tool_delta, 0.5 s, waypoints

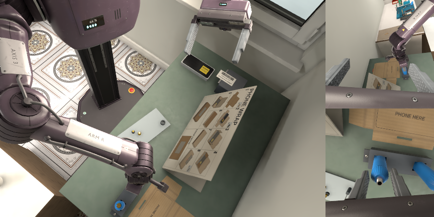R 0 859 89, 0 100 0, -36 0 -93, 40. L 157 407 329, -28 42 -86, -79 41 45, 110. Base. Camera 974, 10 91 40, 99 -10 0

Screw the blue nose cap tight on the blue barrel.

R499500501500500395487 L500500500500500500500
